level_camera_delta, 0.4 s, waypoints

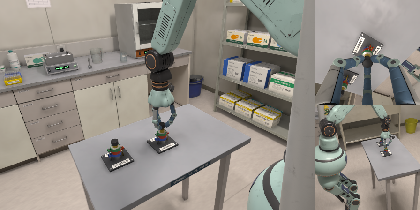R 2 431 685, 1 100 -1, 53 -1 -85, 18, tips 0 -17 145, 14 8 145, -16 9 146. Base. Camera 524, -2 45 89, 100 3 0

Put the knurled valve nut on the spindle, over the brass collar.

R500508500500500500485t500514493i481489489m520489488 B500500500
